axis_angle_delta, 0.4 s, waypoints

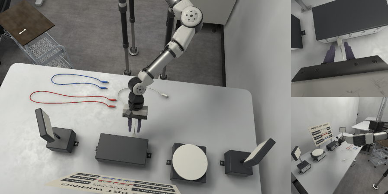R 913 39 80, 59 1 -81, 1 -100 0, 30. Base. Camera 1246 122 1089, -45 -5 -89, -13 99 1

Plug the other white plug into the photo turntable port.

position: -3.7 1.7 1.1; rotation: 0.00 0.01 1.00 8.0; gripper: 2.7
